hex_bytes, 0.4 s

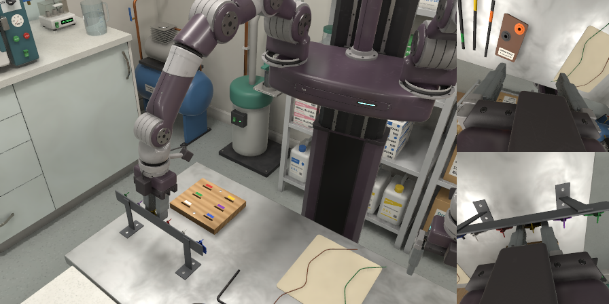R -174 693 708, -6 99 -8, -78 0 62, 29. L 397 636 477, 0 100 0, -88 0 47, 94. Base. Camera 781, 0 59 81, 100 0 0

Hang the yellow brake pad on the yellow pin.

83780380F7FF7F980091F800800800800800800000800800800
